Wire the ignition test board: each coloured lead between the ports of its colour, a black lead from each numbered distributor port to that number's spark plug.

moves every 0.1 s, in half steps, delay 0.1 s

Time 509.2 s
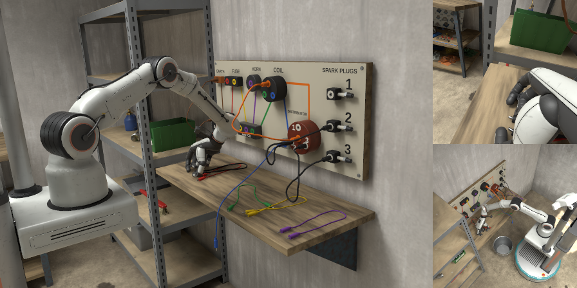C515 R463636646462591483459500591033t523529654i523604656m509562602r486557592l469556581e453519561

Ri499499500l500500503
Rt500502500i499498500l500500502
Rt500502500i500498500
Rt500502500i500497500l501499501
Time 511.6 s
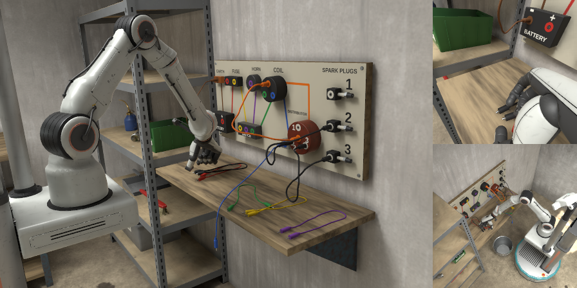C515 R468626639462591518544500590028t523532655i523601656m509562606r486557594l470555585e441488545

R499528496
hold
R500500498
R498498498500500500500
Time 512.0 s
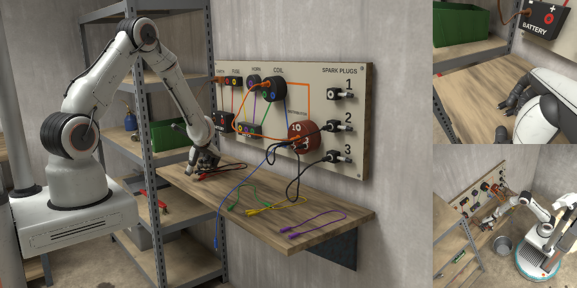C515 R468630639463591519546500589028t523532655i523601656m509562606r486557594l470555585e442490546

hold
hold
R509498509t501508500i501495500
R517498520500496500500i501490500
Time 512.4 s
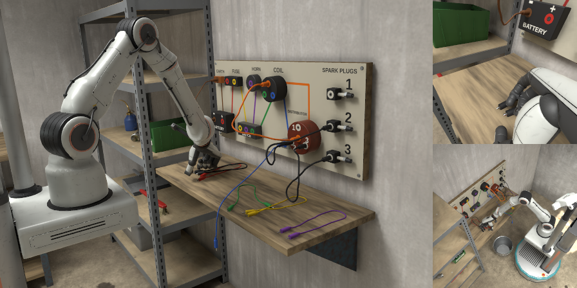C515 R468630639463591519546500589028t523532655i523601656m509562606r486557594l470555585e442490546

R517498520500490498500i501494500
R512498514500484498500i500495500
R509496511500478498500i500497500
R507498509498474498500t500501500
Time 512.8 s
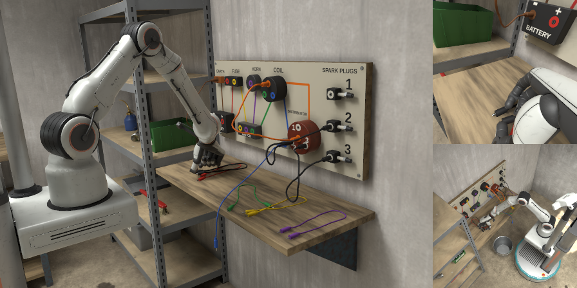C515 R471630644462591515538500593016t524540655i524593656m509562606r486557594l470555585e444493548

R505498509499470496500t500502500
R505498507499468496500t500501499i501497499m500500499
R505498507499466496500t500506497i501492497m500500496r500500496l500501497
R505498507498466498500t500501500i500499500m499500500r501500500l500501500
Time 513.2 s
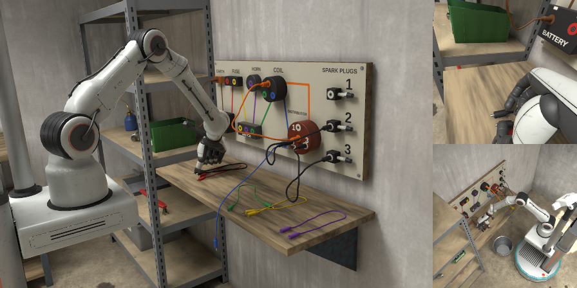C515 R473630646463593504512501599012t524542654i525588655m509562604r486557593l470555584e449500551

R503498506498466498500i499503501r500500501l500500501
R503498506499466496500i499505502r500500502
R501498506499466496500m500500501
R501498506498466498500
